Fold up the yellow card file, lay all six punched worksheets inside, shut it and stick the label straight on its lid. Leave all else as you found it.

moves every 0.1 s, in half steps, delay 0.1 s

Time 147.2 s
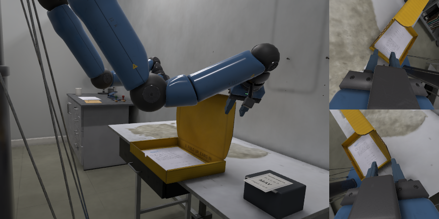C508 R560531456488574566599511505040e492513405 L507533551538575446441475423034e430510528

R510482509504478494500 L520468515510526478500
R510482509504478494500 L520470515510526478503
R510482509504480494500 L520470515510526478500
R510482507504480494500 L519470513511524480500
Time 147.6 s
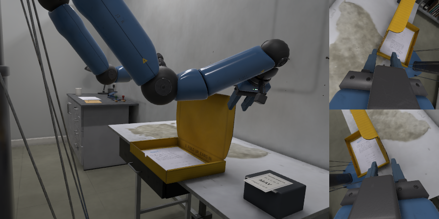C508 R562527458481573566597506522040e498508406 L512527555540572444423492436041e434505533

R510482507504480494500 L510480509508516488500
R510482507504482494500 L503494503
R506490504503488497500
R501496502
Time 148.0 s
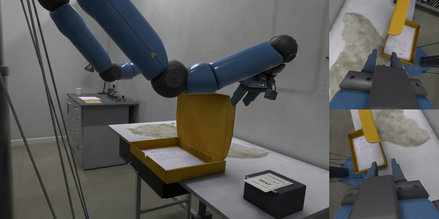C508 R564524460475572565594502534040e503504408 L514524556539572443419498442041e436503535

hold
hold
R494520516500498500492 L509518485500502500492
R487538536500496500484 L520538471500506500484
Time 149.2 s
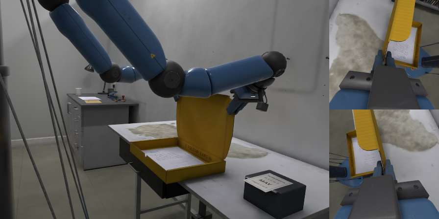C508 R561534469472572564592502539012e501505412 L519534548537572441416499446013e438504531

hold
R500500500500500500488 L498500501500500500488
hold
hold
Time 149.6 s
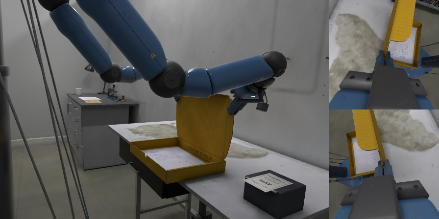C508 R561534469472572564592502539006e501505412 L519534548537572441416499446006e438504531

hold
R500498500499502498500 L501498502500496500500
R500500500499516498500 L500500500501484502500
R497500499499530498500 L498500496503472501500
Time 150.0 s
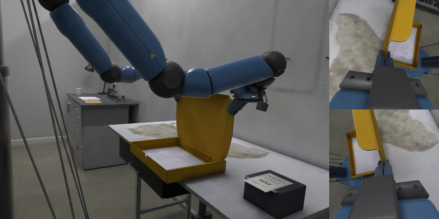C508 R561534469475572565594502534006e499507411 L519534549539572443419498442006e436505530

R493498499499534498500 L496500495502466499500
R493498499500536500500 L495498493502464499500
R496498500500536500500 L498498495500464500500
R496500502500536500500 L499500494501464502500
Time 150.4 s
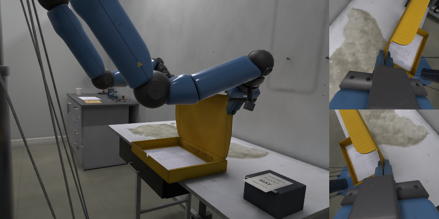C508 R560534469493572569600502509006e489513408 L518534548553572455437498423006e429513523

R495500502499536498500 L499500494503464501500
R495500502497536499500 L499500494503464501500
R493498503497536499500 L499500494503464501500
R493500503499536498500 L499500494503464501500
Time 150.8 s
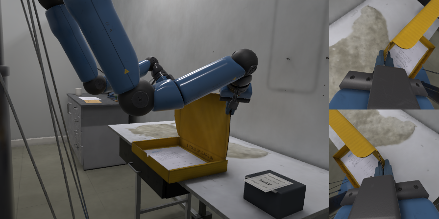C508 R559534469512572568598502481006e480518407 L517534547563572471460498408006e422518516

R493500505499534498500 L499500492503464501500
R493500505497534499500 L499500492501464502500
R495500504498536501500 L501500493500466500500
R495500504500536500500 L501500493502466499500
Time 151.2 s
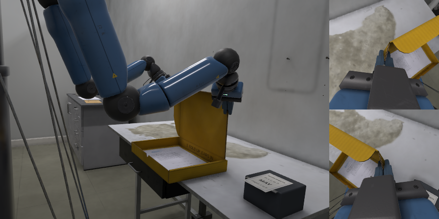C508 R558534469529573562590502456006e471522407 L517534546568573489486498401006e417521509

R495500504499534498500 L501500493503464501500
R494498507499534498500 L501500493501464502500
R494498507499536498500 L501500493500466500500
R496500506498536501500 L501500493502466499500
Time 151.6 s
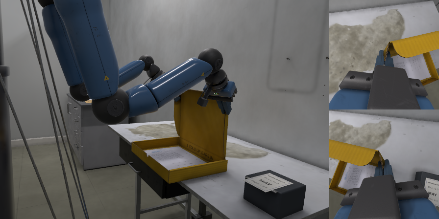C508 R557534470545572552575501433006e465523407 L517534545568573508513499401006e414523503

R496500506498534501500 L501500493503466501500
R495500504499534498500 L501500493501466502500
R495498504499534498500 L503498492500464500500
R495498504500532500513 L501498493500466500513
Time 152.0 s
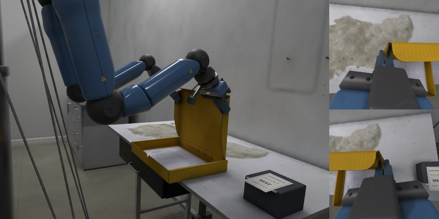C508 R556534470557573538555500416006e461524408 L517534544563573526539499408006e413524500

R499498503500520500500 L501500497500480500500
R500500500498508501531 L500500500501494502531
R501500497 L499500503
R502500499500500500540 L499500503500500500540
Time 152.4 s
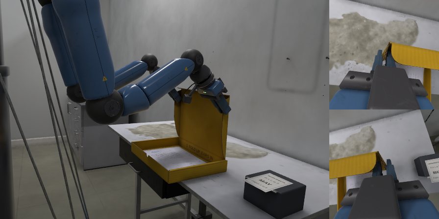C508 R556534470560573532546500411030e461524409 L517534544560573532547500412028e414524499

R501498497 L497500503500500500529
R495494493 L492494501
R474468481 L469466489
R458444464501498502500 L448442486498502501500
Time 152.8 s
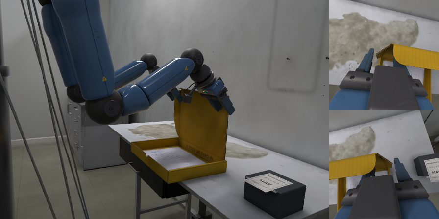C508 R554531468560573532546500411056e460524408 L514531544560573532547500412057e412524499

R480454445506494513500 L443454514487506501500
R517480434509490525500 L454482549474508505500
R542502442510490528500 L475502568470510507500
R557514460510490528500 L498514571470512507500
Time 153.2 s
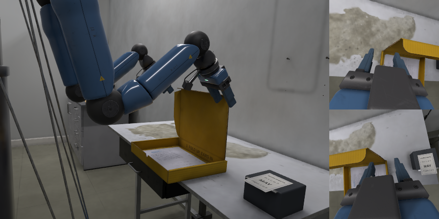C508 R555525455547579540551513415056e466523406 L504525552560578516542487410057e414523505

R569528494510490524500 L535528559475510507500
R571534523508494518500 L561534545480506504500
R545522522504498509500 L544522525
R515506509 L514506507498500501500
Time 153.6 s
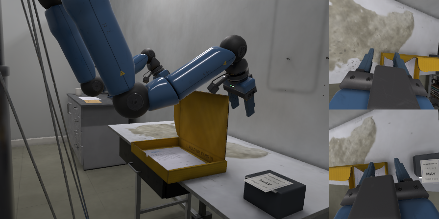C508 R569531457533582547552526419056e480518408 L513531562557582501538474411057e423518516

R498498501500500500500
hold
hold
R491502510 L506502484
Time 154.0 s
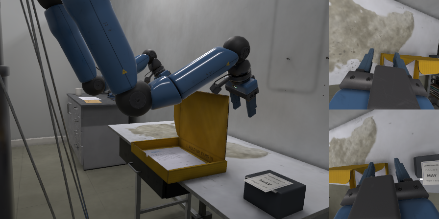C508 R569531457533582547552526419056e481518408 L513531562557582501538475411057e423517516

R482502519 L511502469
R477500521 L508500464
R474498520 L504498465
R475500522 L505498467
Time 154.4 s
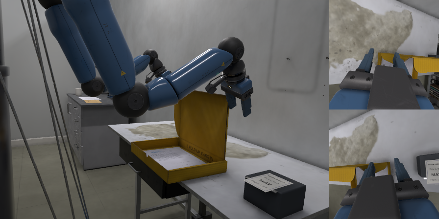C508 R564531461533582547552525419056e478519409 L515531555557582502538475411056e423519513

R480500524 L507500471
R486500517 L506500480
R490500507 L501500487
R479502498 L487502481
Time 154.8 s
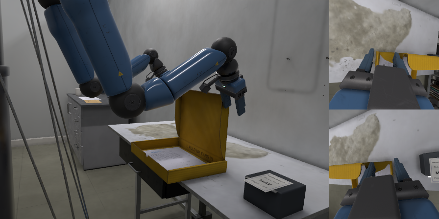C508 R562531463534582546552525418055e476520409 L515531552557582503539476411055e422519511

R463506490 L471506473
R438514479504498498500 L449514463498504496500
R422524471505498496500 L432524454499504494500
R416536467 L426536450
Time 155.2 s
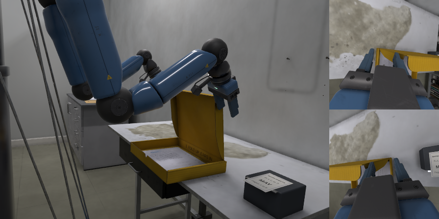C508 R551533457537580548552525418055e463524404 L504533546560580503538475411055e411524504

R419546470 L428544451500502500500
R424556472 L433556453
R430564474 L439564455
R436572478 L445572459
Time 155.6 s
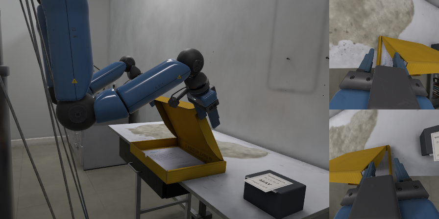C508 R535543448537579548552525418055e443526396 L488543538561579504538475411055e393526491

R442578482 L451578463
R447582484 L457584466
R455584487 L465586470
R470586496500498500500 L479588477
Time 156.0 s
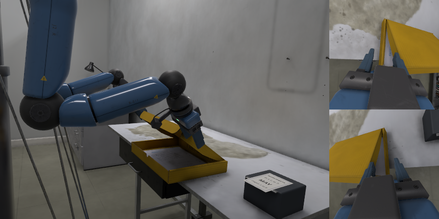C508 R524560443537580548552525418054e427524391 L477560532561579504538476411055e380525481

R485584505 L494584485498502501500
R510566518503498501500 L520566500
R535544530 L544544511497502499500
R554524539 L562526521
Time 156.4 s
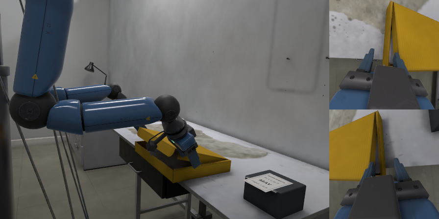C508 R527573445538579548552524418055e428525391 L480573533561579504538475411055e381525482

R556512539 L565514524
R534504529 L543506514
L517502499
hold
